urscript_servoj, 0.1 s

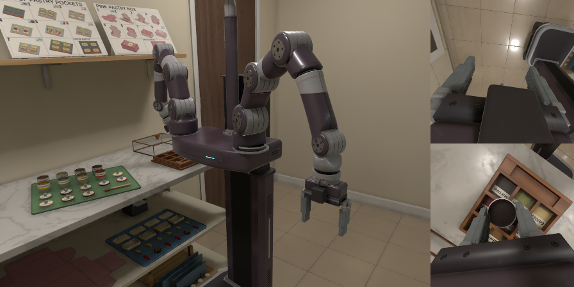R joints 108 18 29 116 -42 35 -28, -102 -414 109, -32 28 -91, 66 76 0, 47. L joints 72 25 23 106 0 26 -72, 172 527 97, 0 0 -100, 0 -100 0, 94. Torso joints 763. Base. Camera 885 858 542, -67 -69 -27, -71 71 -4
servoj([1.8776, 0.3202, 0.4975, 2.0260, -0.7325, 0.6166, -0.4929]) # right
rq_move(128) # right
servoj([1.2487, 0.4344, 0.4077, 1.8506, -0.0008, 0.4503, -1.2480]) # left
rq_move(0) # left
set_torso([0.763])
set_base([0.000, 0.000, 0.0000])

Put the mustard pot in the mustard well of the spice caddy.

servoj([1.8962, 0.3126, 0.5055, 2.0338, -0.7522, 0.6066, -0.4903]) # right
rq_move(154) # right
set_base([0.000, 0.000, -0.0001])
